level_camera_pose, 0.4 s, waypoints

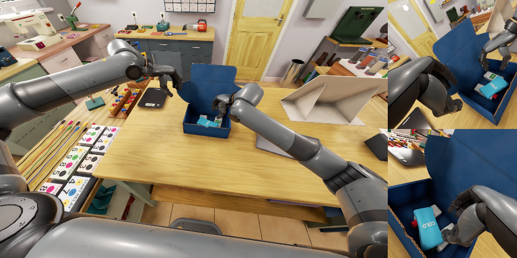R 115 445 477, -19 98 6, -22 -10 97, 37, tips 17 20 123, 26 73 125, 6 74 124, -15 73 121. L -84 324 486, 26 96 0, -61 17 -77, 33, tips 17 -23 123, 26 -72 124, 6 -72 124, -15 -73 121. Base. Head 7 50. Camera 563, 0 77 64, 100 0 0
R529611369481598506478490597037t500500500i500500500m500500500r500500500 L479581372526596500439517423033t500500500i500500500m500500500r500500500 B500500500 E500500

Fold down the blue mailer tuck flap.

R535612367482598504443486581036t500501500i500499500m500499500 L492570375534594504461518410035t500502500i500498500
